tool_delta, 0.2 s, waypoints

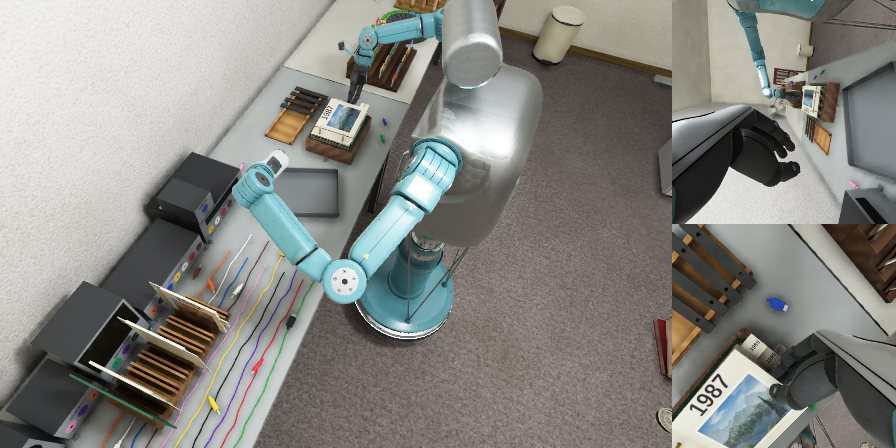R 110 993 1245, -31 57 -76, 28 82 50, 8, tips 15 35 123, 23 58 125, 6 60 126. L -144 809 719, -39 72 57, -65 21 -73, 15, tips 15 -32 124, 23 -62 125, 7 -62 125. Base. Camera 1110, 4 83 55, 100 -5 0

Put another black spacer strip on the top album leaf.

R501508488500500500499t500500500i500501500m500501500 L500500500500500500499t500500500i500500500m500500500
